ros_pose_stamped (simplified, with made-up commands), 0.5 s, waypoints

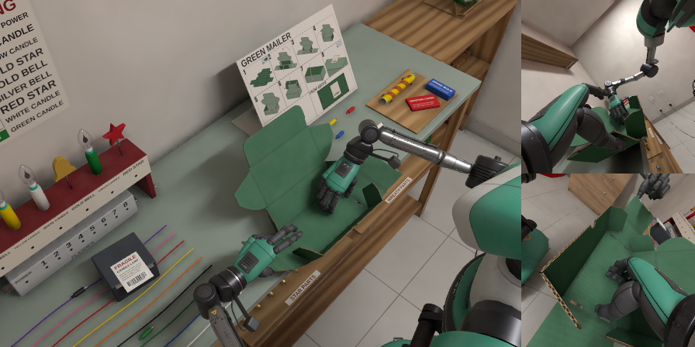R 468 -248 17, 1 0 -100, 25 97 0, 62, tips 15 9 125, 21 85 125, 4 86 125, -13 86 122, -28 87 109. L 492 27 122, -20 -78 -60, 18 57 -80, 96, tips 16 8 123, 24 -106 124, 6 -106 125, -10 -40 67, -21 -39 60. Base. Camera 221 587 1142, 33 -55 -76, -86 -51 0
right_pose: {position: {x: 0.4677, y: -0.2477, z: 0.0173}, orientation: {x: 0.125, y: 0.992, z: 0.000, w: 0.005}}
right_gripper: {position: 0.0617}
right_thumb: {thumb_x: 0.0149, thumb_y: 0.0085, thumb_z: 0.1248}
right_index: {index_x: 0.0206, index_y: 0.0849, index_z: 0.1254}
right_middle: {middle_x: 0.0036, middle_y: 0.0856, middle_z: 0.1252}
right_ring: {ring_x: -0.0126, ring_y: 0.0857, ring_z: 0.1216}
right_little: {little_x: -0.0276, little_y: 0.0875, little_z: 0.1089}
left_pose: {position: {x: 0.4921, y: 0.0274, z: 0.1220}, orientation: {x: -0.124, y: -0.886, z: 0.444, w: 0.050}}
left_gripper: {position: 0.0960}
left_thumb: {thumb_x: 0.0160, thumb_y: 0.0080, thumb_z: 0.1233}
left_index: {index_x: 0.0236, index_y: -0.1060, index_z: 0.1242}
left_middle: {middle_x: 0.0065, middle_y: -0.1062, middle_z: 0.1254}
left_ring: {ring_x: -0.0099, ring_y: -0.0403, ring_z: 0.0665}
left_little: {little_x: -0.0214, little_y: -0.0393, little_z: 0.0598}
base: {forward: 0.0000, left: 0.0000, turn_left: 0.000}

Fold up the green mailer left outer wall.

right_pose: {position: {x: 0.4659, y: -0.2496, z: 0.0049}, orientation: {x: 0.123, y: 0.992, z: -0.009, w: -0.003}}
right_gripper: {position: 0.0597}
right_thumb: {thumb_x: 0.0176, thumb_y: 0.0111, thumb_z: 0.1243}
right_index: {index_x: 0.0212, index_y: 0.0859, index_z: 0.1254}
right_middle: {middle_x: 0.0046, middle_y: 0.0854, middle_z: 0.1266}
right_ring: {ring_x: -0.0126, ring_y: 0.0868, ring_z: 0.1215}
right_little: {little_x: -0.0281, little_y: 0.0877, little_z: 0.1093}
left_pose: {position: {x: 0.5085, y: -0.0173, z: 0.1600}, orientation: {x: -0.129, y: -0.886, z: 0.443, w: 0.052}}
left_thumb: {thumb_x: 0.0154, thumb_y: 0.0083, thumb_z: 0.1234}
left_index: {index_x: 0.0235, index_y: -0.1060, index_z: 0.1243}
left_middle: {middle_x: 0.0064, middle_y: -0.1068, middle_z: 0.1253}
left_ring: {ring_x: -0.0099, ring_y: -0.0403, ring_z: 0.0668}
left_little: {little_x: -0.0215, little_y: -0.0393, little_z: 0.0593}
base: {forward: 0.0000, left: -0.0003, turn_left: 0.000}
